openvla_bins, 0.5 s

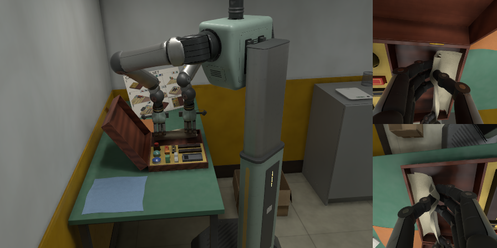R 20 39 1782, 3 85 53, 7 53 -85, 0, tips 0 -6 144, 23 10 143, 0 11 149, -23 -2 145. L -146 51 1773, 4 85 53, -7 -52 85, 0, tips 0 4 144, 23 -11 143, 0 -11 148, -23 -4 143. Base. Camera 858, -4 -90 -42

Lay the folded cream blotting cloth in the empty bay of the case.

129 142 119 131 128 128 0 128 128 128 128 128 128 128 128 128 128 128 128 129 141 119 131 128 128 0 128 128 128 128 128 128 128 128 128 128 128 128 128 128 128
